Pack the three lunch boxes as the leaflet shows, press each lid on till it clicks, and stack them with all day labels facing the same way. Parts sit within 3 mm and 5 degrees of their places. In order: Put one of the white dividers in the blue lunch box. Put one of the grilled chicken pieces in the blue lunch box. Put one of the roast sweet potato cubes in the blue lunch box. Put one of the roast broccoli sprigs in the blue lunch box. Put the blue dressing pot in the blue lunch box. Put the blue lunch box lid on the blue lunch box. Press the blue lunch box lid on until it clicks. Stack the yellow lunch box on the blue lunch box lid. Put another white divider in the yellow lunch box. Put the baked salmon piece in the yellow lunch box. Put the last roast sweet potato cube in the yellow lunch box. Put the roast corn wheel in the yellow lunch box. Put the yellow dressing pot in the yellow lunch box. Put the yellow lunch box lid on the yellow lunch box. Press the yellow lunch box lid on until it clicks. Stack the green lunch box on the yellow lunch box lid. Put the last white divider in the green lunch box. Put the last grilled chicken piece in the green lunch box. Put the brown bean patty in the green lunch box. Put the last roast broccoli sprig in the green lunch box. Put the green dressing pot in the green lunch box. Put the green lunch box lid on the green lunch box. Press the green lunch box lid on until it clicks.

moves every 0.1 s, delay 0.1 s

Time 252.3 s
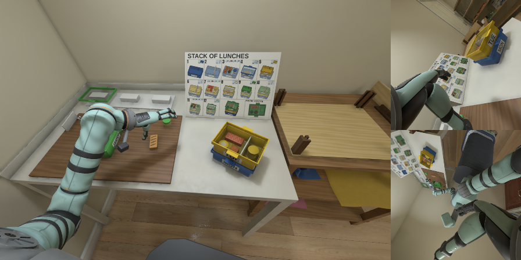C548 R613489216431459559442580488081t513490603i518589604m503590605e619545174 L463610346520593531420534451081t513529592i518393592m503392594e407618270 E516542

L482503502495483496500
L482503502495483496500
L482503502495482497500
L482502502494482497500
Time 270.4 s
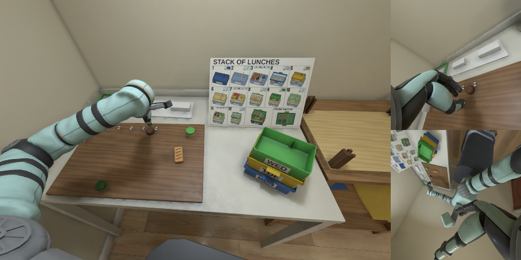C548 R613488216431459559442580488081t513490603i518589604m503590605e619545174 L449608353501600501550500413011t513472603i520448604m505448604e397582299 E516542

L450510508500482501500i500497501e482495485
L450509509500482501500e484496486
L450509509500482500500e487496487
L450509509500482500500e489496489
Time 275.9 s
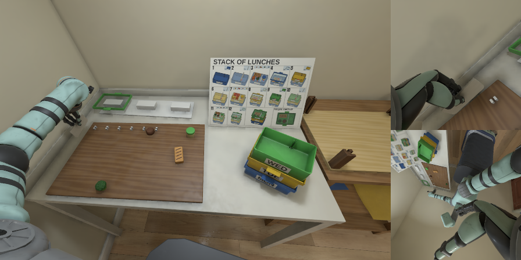C548 R613488216431459559442580488081t513490603i518589604m503590605e619545174 L369620366500600500600500501000t513467604i521456605m506455605e387578291 E516542

L497493464
L497497472
L498499484
hold
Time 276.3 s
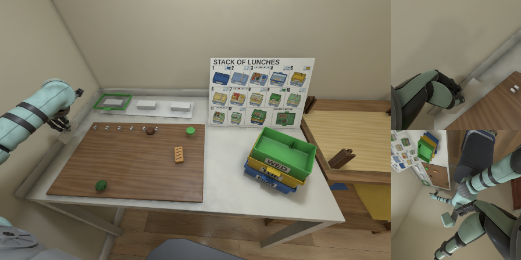C548 R613488216431459559442580488081t513490603i518589604m503590605e620545174 L368616352500600501600500501000t513467604i521456605m506455605e377574279 E516542

hold
Lt503483493i497510496
hold
B500502493
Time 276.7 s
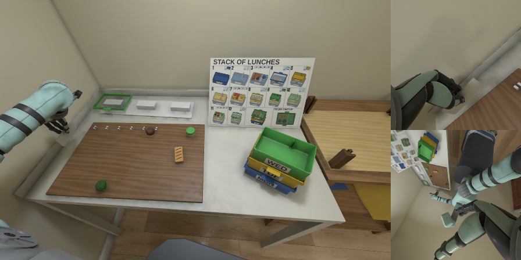C548 R613488216431459559442580487081t513490603i518589604m503590605e619545174 L367616351500600500600500501000t513467604i521456606m506455605e376573277 E516542

B501504481
B501507469
B502510457
B502512446
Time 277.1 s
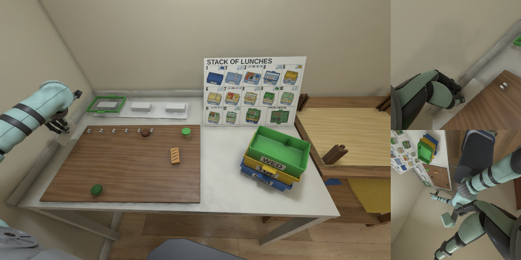C548 R613489216431459559441580488081t513490603i518589604m503590605e619545174 L367616351500600500600500501000t513467604i521456606m506455605e376573278 E516542

B503513437
B503515431
B503516427
L500499499 B503516425
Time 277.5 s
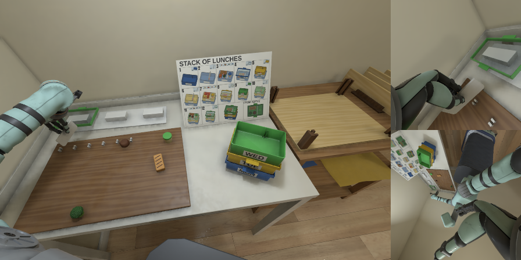C548 R613488216431459559442580488081t513490603i518589604m503590605e619545174 L367616351500600500600500501000t513467604i521456606m506455605e376574278 E516542

B503516426
B503515430
B503514436
B503512444
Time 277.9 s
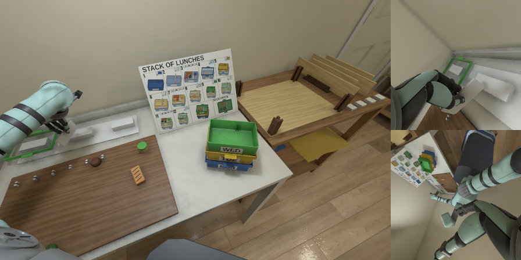C548 R613488216431459559442580488081t513490603i518589604m503590605e620545174 L368616351500600500600500501000t513467604i521456606m506455605e377574278 E516542

B502510454
B501507465
B501505478
B501502491
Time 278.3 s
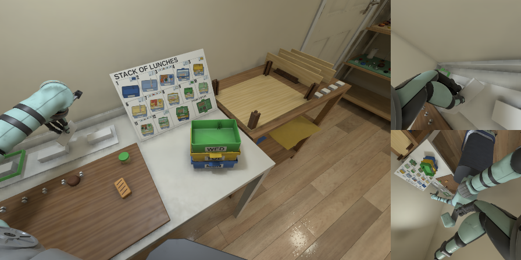C548 R613488216431459559442580487081t513490603i518589604m503590605e620545174 L368617351500600500600500501000t513467604i521456606m506455605e377573277 E516542

hold
hold
hold
hold
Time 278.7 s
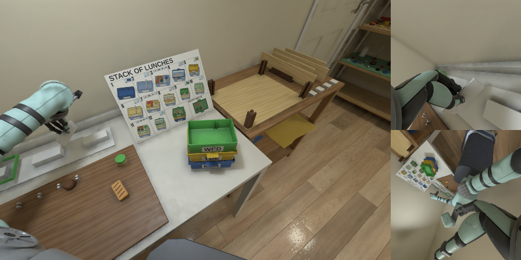C548 R613488216431459559442580488081t513490603i518589604m503590605e619545174 L368616351500600500600500501000t513467604i521456606m506455605e376573277 E516542

hold
Lt504483493i496511495
hold
hold
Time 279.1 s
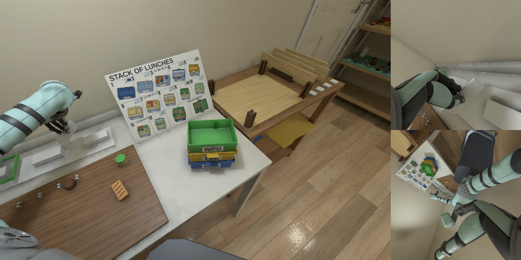C548 R613488216431459559442580488081t513490603i518589604m503590605e620545174 L368616351500600500600500501000t514467604i521456606m506455605e376573278 E516542

L503493499500504500500
L507488498500508500500
L515488497500512500500
L523490496500515500500
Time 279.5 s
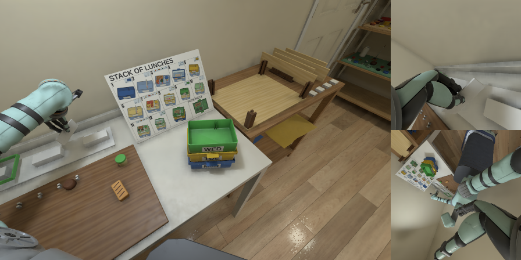C548 R613488216431459559442580488081t513490603i518589604m503590605e620545174 L369614351500600500600500495000t514467604i522457605m506455605e375572276 E516542

L528492496500517500500
L530493497500518500500
L530492497500518499500
L530492497500518499500e499503496
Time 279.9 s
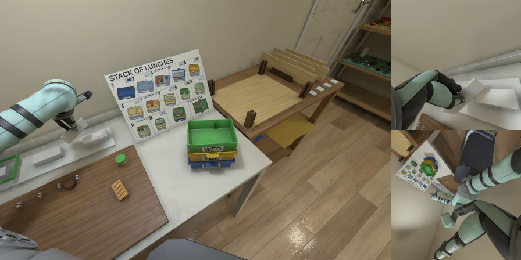C548 R613488216431459559442580488081t513490603i518589604m503590605e619545174 L381611350499600500596501471000t514467604i522457605m506455605e374571274 E516542

L530493496500519499500e500505497
L530493496500519499500e501505499
L530493496499518500500
L530493497500518500500
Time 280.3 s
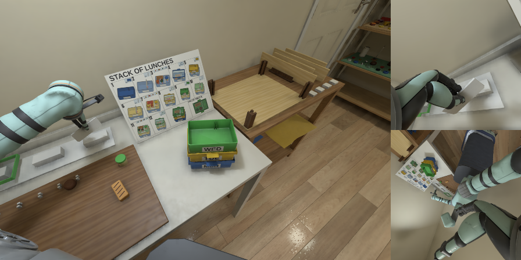C548 R613488216431459559442580488081t513490603i518589604m503590605e620545174 L394608348500600500584500445000t514467604i522457605m506455605e373572272 E516542

L531493497500518499500
L530493496500518499500
L530493496500519499500
L530493497500519499500e504508504
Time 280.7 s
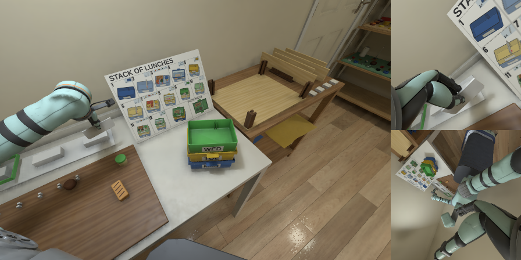C548 R613488216431459559442580488081t513490603i518589604m503590605e619545174 L408606347499600500566501424000t514467604i522457605m506455605e374573273 E516542

L530493497500518499500e505508506
L530493496500518500500e506507507
L530493496500518500500
L530493497500519499500
